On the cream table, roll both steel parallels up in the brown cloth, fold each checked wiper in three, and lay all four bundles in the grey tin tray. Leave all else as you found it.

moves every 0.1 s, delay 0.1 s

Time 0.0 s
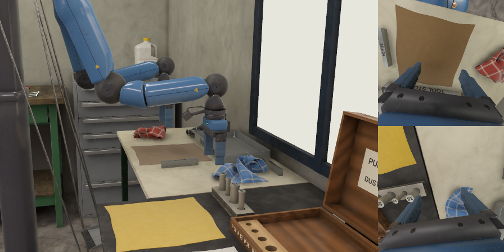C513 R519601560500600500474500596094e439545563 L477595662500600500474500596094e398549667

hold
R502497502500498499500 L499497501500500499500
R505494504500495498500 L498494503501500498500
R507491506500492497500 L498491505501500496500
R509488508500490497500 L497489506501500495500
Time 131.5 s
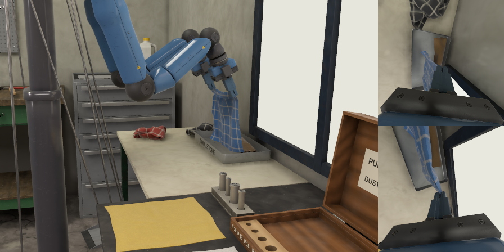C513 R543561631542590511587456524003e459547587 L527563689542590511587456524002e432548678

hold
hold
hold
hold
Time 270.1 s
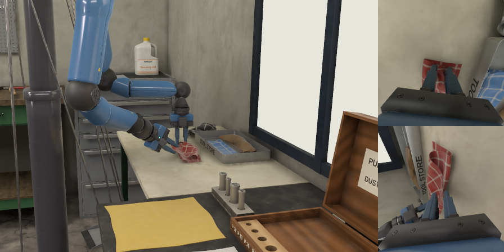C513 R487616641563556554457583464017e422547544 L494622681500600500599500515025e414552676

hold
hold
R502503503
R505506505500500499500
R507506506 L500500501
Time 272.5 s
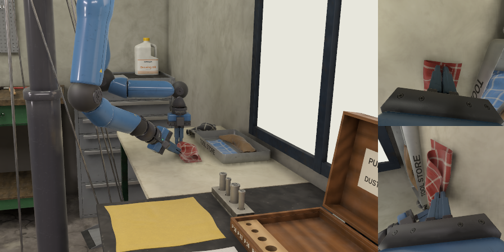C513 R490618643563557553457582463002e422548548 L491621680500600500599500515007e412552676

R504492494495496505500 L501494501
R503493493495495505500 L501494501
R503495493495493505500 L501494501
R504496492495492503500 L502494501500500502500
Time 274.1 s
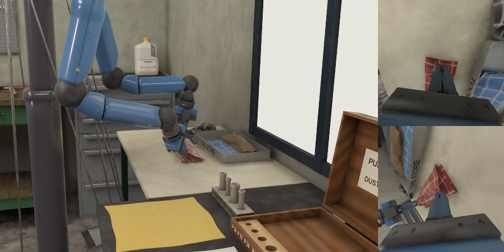C513 R496615626526570567474572435002e409548563 L493615682484599495598516515007e423551677

hold
hold
hold
L500502499500500501500
L501503499500499502500
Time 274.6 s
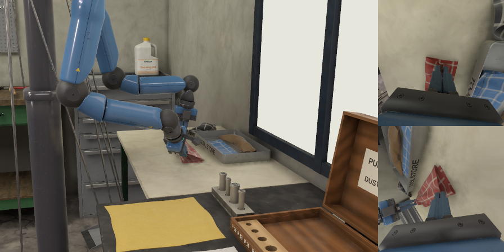C513 R496616625524570567476572434002e410549564 L493614682484599496597517515007e423550677

L502504499499499502500
L501505498499499502500
L501504498
L501502499500499501515
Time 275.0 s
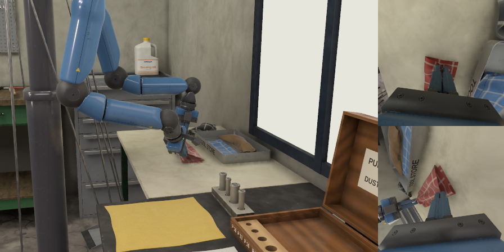C513 R496616625524570567476572434002e409549564 L493616681480598495597520516007e426550677

hold
hold
hold
hold
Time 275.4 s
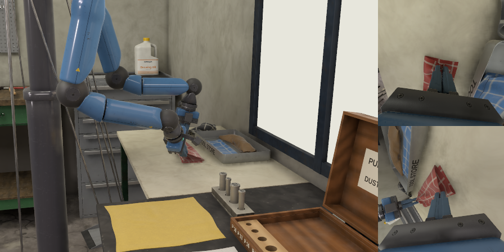C513 R496616625524570567476572434002e409549564 L494617681480598494596521517007e426550677

hold
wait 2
L500500499500500500516
L499500499
L497500499
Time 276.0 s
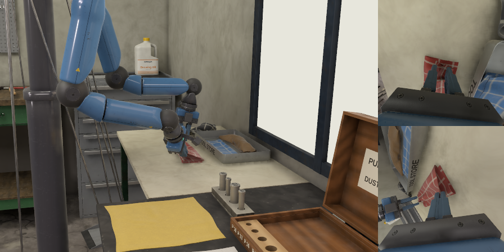C513 R496616625524570567476572434002e409549564 L494617681480598494596521517022e426550677

L495500499
L495500499500500500516
L495499499
L495499499
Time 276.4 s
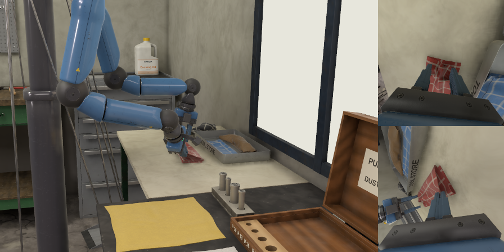C513 R496616625524570567476572434002e409549564 L492617681480598494596521517052e425550677

L496499499
L496498499
L497498499
L498498500
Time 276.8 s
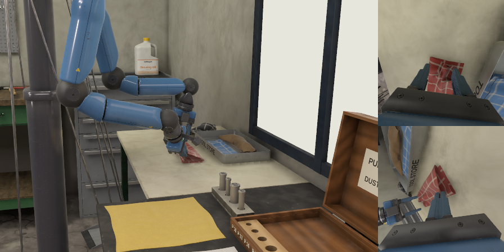C513 R496616625524570567476572434002e409549564 L490617680480598494596521517054e422551677

L498499500
hold
hold
hold
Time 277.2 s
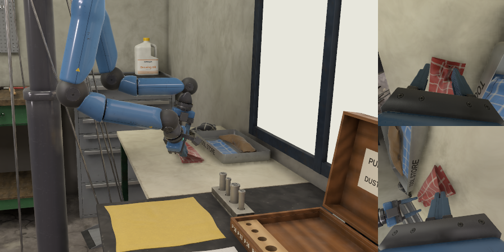C513 R496616625524570567476572434002e409549564 L489616680480598494596521517054e422551677

L502500500500500499474
L503500499501500497500
L503500499502500496500
L502501499502499496500
L503501499501499495500
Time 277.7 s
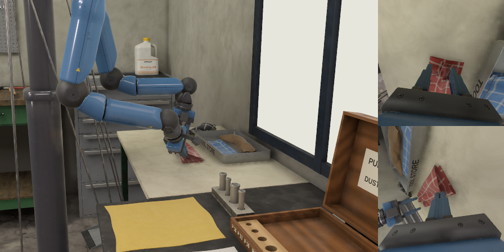C513 R496616625524570567476572434002e409549564 L490616680483599496597517517036e420551677

L503501499501499495500
L503501499502499495500
L502502499502500496500
L502503499501500496500
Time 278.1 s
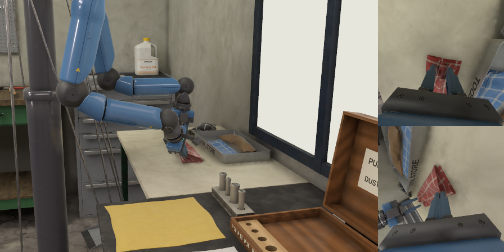C513 R496616625524570567476572434002e409549564 L491617679491600498598510519028e417551676

L502503499501500496497
L501505499501500496500
L501506499501500497500
L500506499501500498500
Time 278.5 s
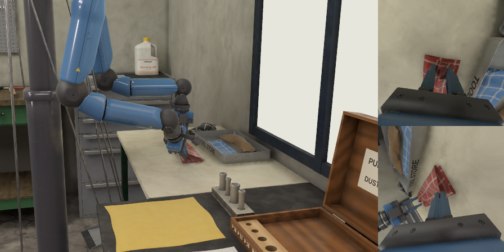C513 R496616625524570567476572434002e409549564 L492618679496600499598504519028e415552676

L501504500501500498500
L500502500
hold
L500500500
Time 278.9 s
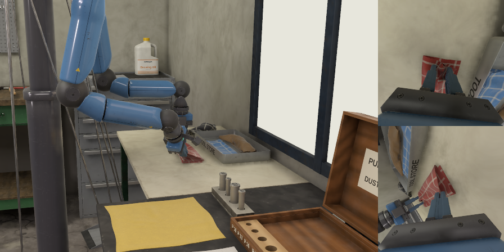C513 R496616625524570567476572434002e409549564 L492621679499600500598501519025e413552676

hold
L500500500500500500490
hold
L500500500499499499500
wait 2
L500500500500500500497
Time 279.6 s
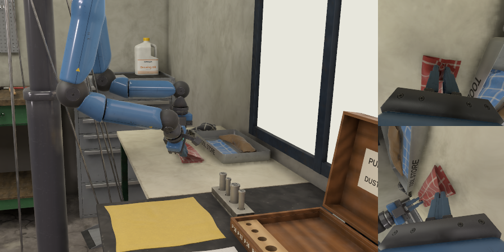C513 R496616625524570567476572434002e409549564 L492621679500600499598500520015e413552676

L500500500500500500492
L500499500500500500494
hold
hold
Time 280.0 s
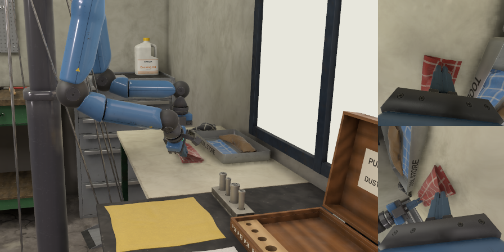C513 R496616625524570567476572434002e409549564 L492621679500600499598500520004e413552676

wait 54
L500499501
L501497501
L501495501
L502495501
L502495501501501500500
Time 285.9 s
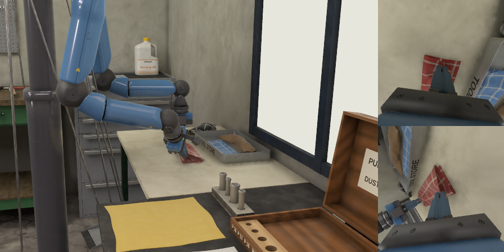C513 R496616625524570567476572434002e409549564 L493620679500600499598500520004e413552676

L502494501
L502493501500500502500
L502493502499500503500
L502494502498500505500
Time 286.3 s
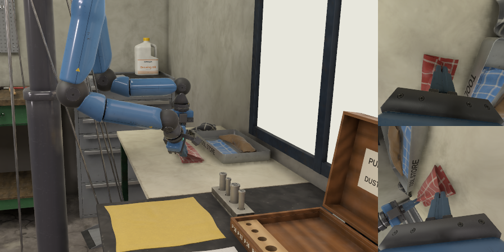C513 R496616625524570567476572434002e409549564 L494617680499600500598501519004e414552676

L502494502498500507500
L502493501498500507500
L501494501498500507500
L501495501498500506500
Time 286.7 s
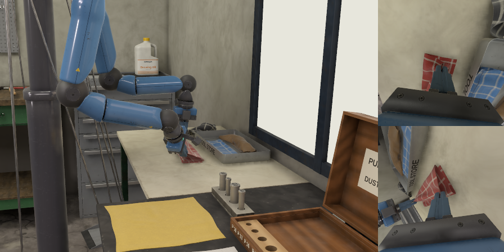C513 R496616625524570567476572434002e409549564 L494614680491600498598509519004e421551677

L500496501499500504500
L499498501
L500499500500500501500
hold
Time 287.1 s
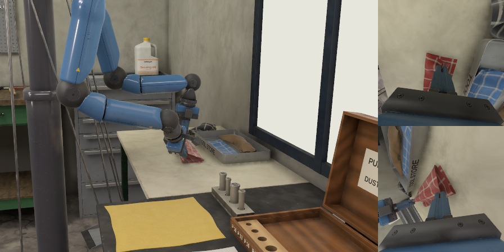C513 R496616625524570567476572434002e409549564 L495613681484599496597517519004e425550677

hold
L498501500501500497500
R500500500501499499500 L496502500501500494500
R499500499 L494502499502500492500
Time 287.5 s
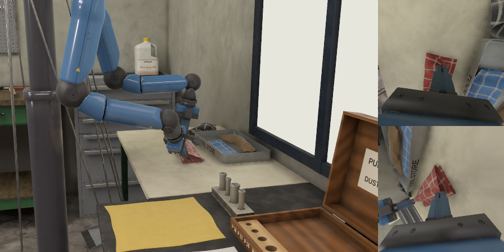C513 R496616625524570567476572434002e409549564 L495612681484599496597517519004e424550677

R499500499500500500500 L494503498503499490500
R499501499 L493504498503499491500
R499501499 L492504498502500492500
R499501499 L492505498501500494500
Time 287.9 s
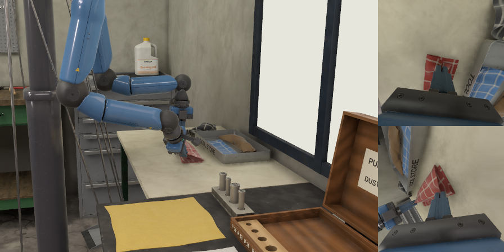C513 R496616625524569568477572435002e409548565 L492614680498600500598502520004e413552676

R499501499501500499500 L492506498501500496500
R499502498 L491507498501500497500
R499502498501500500500 L491509498
R499502499501500500500 L493509499
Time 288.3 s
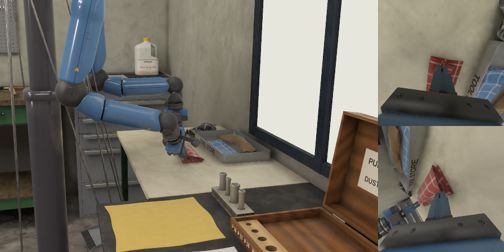C513 R495617624525568569477573435002e409548565 L488617679506600501598494520004e405552676

R499502499 L496508499500500502500
L497506499499500504500
R500501499 L498504500498500504500
L499502500499500503500
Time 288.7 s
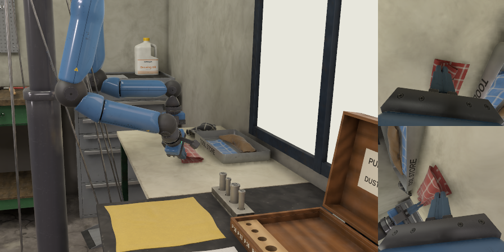C513 R495618624525568569477573436002e408548565 L486620679503600501598497520004e405552676

hold
hold
hold
L500501500
L500501500500500500512
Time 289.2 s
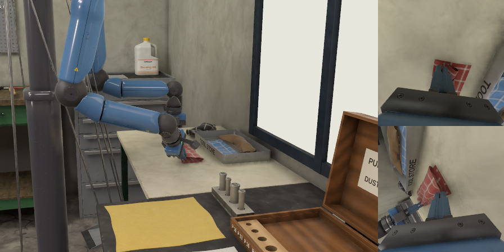C513 R495618624525568569477573436002e408548565 L486621679500600500598500520004e406552676

L499501500
L498501500
L497501499
L496502499500501501524
L496500499
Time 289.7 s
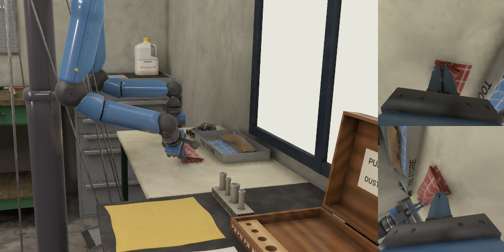C513 R495618624525568569477573436002e408548565 L485621679500600500598500520009e405552676

L497499499500500500500
L497499499
L497498500
L498496500
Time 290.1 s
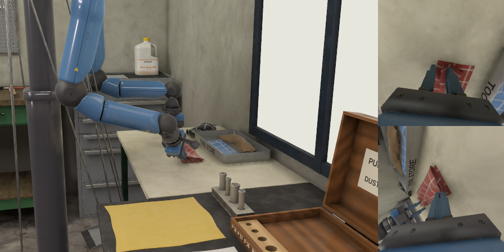C513 R495618624525568569477573436002e408548565 L483621678500600500598500519028e404552675

L500494500500500500503
L502492500
L502491500
L502491501
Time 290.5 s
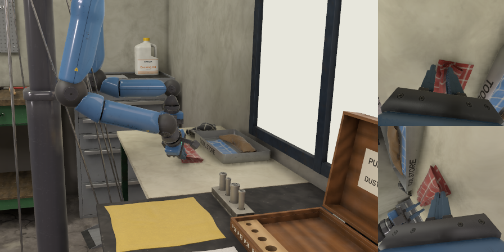C513 R495618624525568569477573436002e408548565 L483619678500600500598500519028e404552675

L503493501
L506496501
L508498501
L511499501
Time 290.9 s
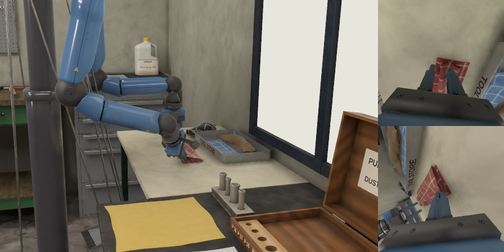C513 R495618624525568569477573436002e408548565 L485616679500600500598500519031e405552676

L513499502
L512499502
L510499501
L505500500
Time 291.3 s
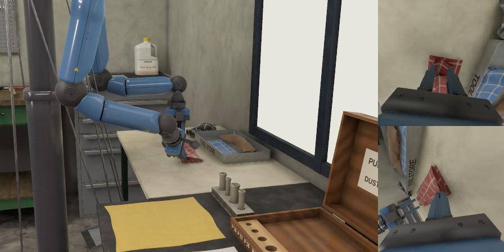C513 R495618624525568569477573436002e408548565 L490615679500600500598500519031e410552676

hold
L500500500
hold
L500500500500500500494
L500501500500501500500
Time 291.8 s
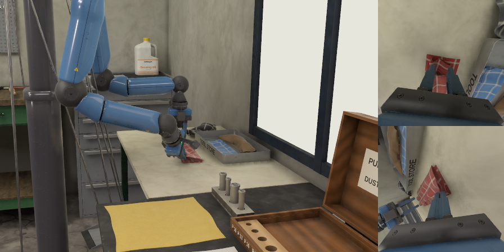C513 R495618624525568569477573436002e408548565 L491615679500600500598500519031e412552676

L501503499500503500500
L502504499500504500500
L501505499500505500500
L501505499500504500500
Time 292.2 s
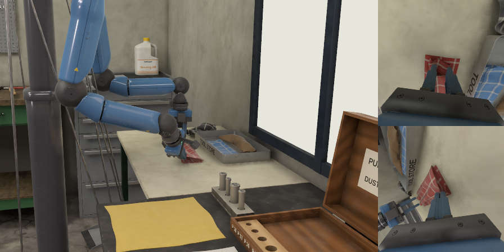C513 R495618624525568569477573436002e408548565 L492617679500600500599500515025e412552676

L501505499500503499500
L501505500
L499505500500500500500
L500505500
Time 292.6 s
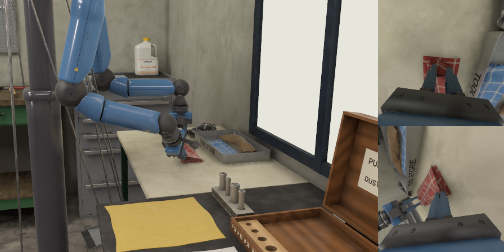C513 R495618624525568569477573436002e408548565 L492619679500600500599500511025e412552676

L500505500
L500504500
L500503500
hold
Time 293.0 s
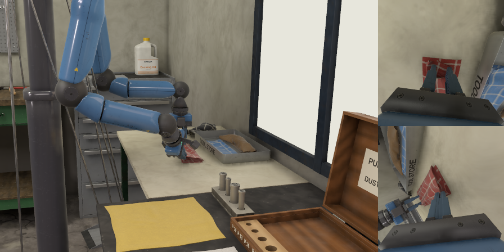C513 R495618624525568569477573436002e408548565 L492621679500600500599500511025e413552676

hold
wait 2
L500501500
hold
L500501500
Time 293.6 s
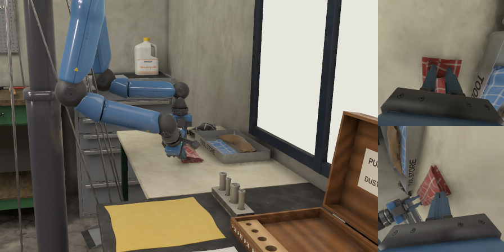C513 R495618624525568569477573436002e408548565 L492622679500600500599500511025e413552676

hold
L500502500
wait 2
L499501500500500500497
hold
